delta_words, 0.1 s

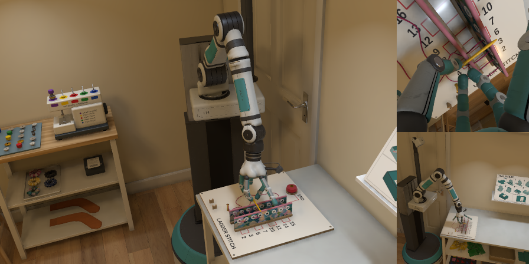R 121 1011 1293, -6 96 -27, -95 -14 -27, 14, tips 0 -15 146, 113 -36 129, 9 12 146, -8 12 146, -112 -37 129. Base. Camera 1095, -4 48 88, 100 9 0

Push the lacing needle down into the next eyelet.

R right 2 down 9 near 1 cw 1 close 1t500499500i500500500m500501501r500500500l501500500
